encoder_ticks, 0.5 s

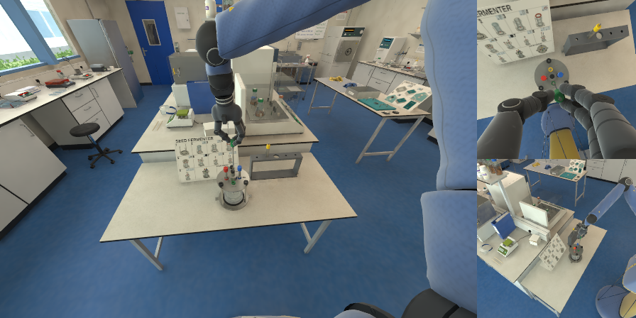R joints 131 19 -119 113 -69 19 -76, 716 -48 1265, 19 -11 -98, -27 -96 6, 7, tips 0 -14 176, 15 14 178, -15 17 178. Torso joints 815. Base. Camera 139 -11 1640, 76 -9 -65, -12 -99 0
3535,2265,695,3334,1262,2259,1184,7,0,-14,176,15,14,178,-15,17,178,815,0,0,2048

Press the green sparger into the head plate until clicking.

3460,2263,690,3350,1276,2179,1213,0,0,-6,173,15,9,176,-15,9,175,816,0,0,2048
